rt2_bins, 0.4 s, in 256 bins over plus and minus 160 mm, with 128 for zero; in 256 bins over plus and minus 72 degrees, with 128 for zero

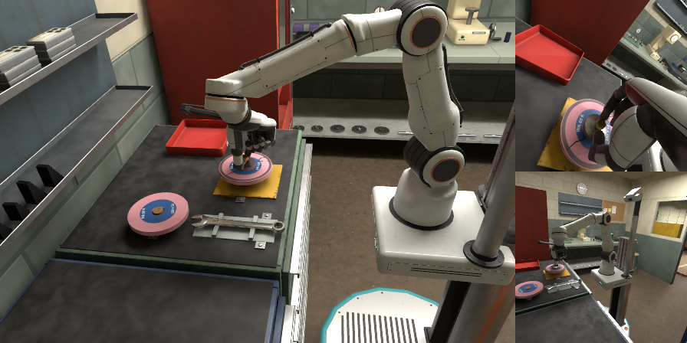R 549 18 71, 2 0 -100, -19 -98 0, 11, tips 24 43 155, 25 90 157, 8 61 105, -14 57 94, -31 56 85. Base. Camera 339 896 667, 16 -80 -57, -98 -16 -5

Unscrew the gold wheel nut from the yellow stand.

0 127 129 129 128 128 128 234 128 128 128 128 128 128 128 128 128 128 128 128 128 128 128 128 128 128
